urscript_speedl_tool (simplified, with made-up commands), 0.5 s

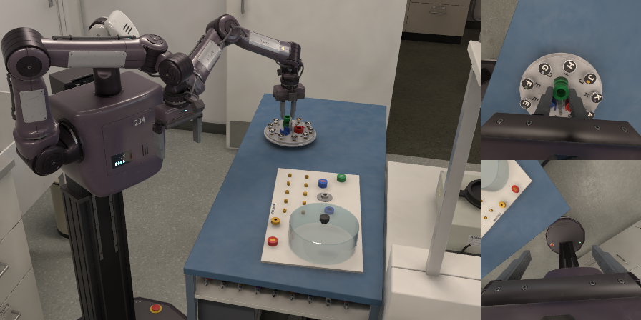R -147 735 1308, 0 100 0, -71 0 -71, 110. L 193 991 2009, 0 100 0, 97 0 24, 28. Base. Camera 1952, 1 51 86, 100 -1 0

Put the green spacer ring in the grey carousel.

right: speedl(in_tool([0.000, 0.000, 0.000, 0.00, 0.00, 0.00]), a=5)
right: rq_move(0)
left: speedl(in_tool([-0.001, -0.001, 0.025, 0.00, 0.00, 0.00]), a=5)
left: rq_move(254)
set_base([0.000, 0.000, 0.000])
